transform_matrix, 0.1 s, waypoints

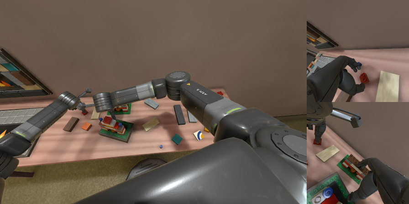R 460 75 109, -6 2 -100, 98 -16 -6, 91, tips 15 -6 124, 24 100 125, 6 101 123, -10 40 66, -21 39 60. L 588 286 48, -1 0 -100, -87 -49 1, 43, tips 14 -18 124, 24 -76 125, 6 -76 126, -9 -40 66, -21 -39 60. Base. Head -20 54. Camera 59 -24 664, 55 -20 -81, -34 -94 0
right matrix: 0.165 0.985 -0.058 0.460 0.986 -0.165 0.016 0.075 0.006 -0.059 -0.998 0.109; gripper: 0.091; thumb: 0.015 -0.006 0.124; index: 0.024 0.100 0.125; middle: 0.006 0.101 0.123; ring: -0.010 0.040 0.066; little: -0.021 0.039 0.060
left matrix: 0.494 -0.869 -0.007 0.588 -0.869 -0.494 -0.003 0.286 -0.001 0.008 -1.000 0.048; gripper: 0.043; thumb: 0.014 -0.018 0.124; index: 0.024 -0.076 0.125; middle: 0.006 -0.076 0.126; ring: -0.009 -0.040 0.066; little: -0.021 -0.039 0.060
base: 0.000 0.000 0.000
head: -0.350 0.943

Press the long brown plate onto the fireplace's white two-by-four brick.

right matrix: 0.166 0.983 -0.083 0.454 0.986 -0.166 0.016 0.074 0.002 -0.085 -0.996 0.093; thumb: 0.016 -0.007 0.125; middle: 0.007 0.101 0.127; ring: -0.009 0.040 0.066; little: -0.021 0.040 0.059
left matrix: 0.494 -0.869 -0.010 0.589 -0.869 -0.494 -0.003 0.286 -0.002 0.010 -1.000 0.047; thumb: 0.015 -0.018 0.124; little: -0.021 -0.040 0.060
head: -0.347 0.939
